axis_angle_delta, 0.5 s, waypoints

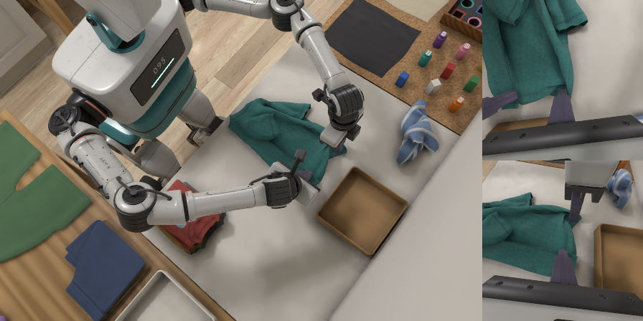R 585 2 22, 7 53 -85, 99 -14 -1, 0. L 621 120 15, 7 -1 -100, 14 99 0, 0. Base. Camera 692 -330 1065, -26 25 -93, 85 52 -10

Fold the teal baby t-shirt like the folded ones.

right position: 0.3 -0.3 -0.5; rotation: -0.99 -0.01 -0.15 0.8; gripper: 0.0
left position: 1.5 2.7 -0.2; rotation: -0.19 0.28 0.94 1.2; gripper: 0.1
base: 0.0 0.0 0.0
